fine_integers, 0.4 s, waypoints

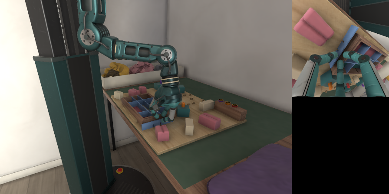R 268 73 54, -32 23 -92, -75 54 39, 17, tips 0 -17 152, 15 9 153, -15 8 152. Base. Camera 488 -470 374, -44 82 -37, 89 46 -2
26792,7300,5396,13256,-25889,-5256,1740,0,-1718,15249,1476,852,15253,-1453,839,15236,0,0,0

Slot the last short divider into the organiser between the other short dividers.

26939,7225,3908,13258,-25898,-5247,1775,0,-1680,15275,1487,901,15267,-1507,813,15249,-11,0,4
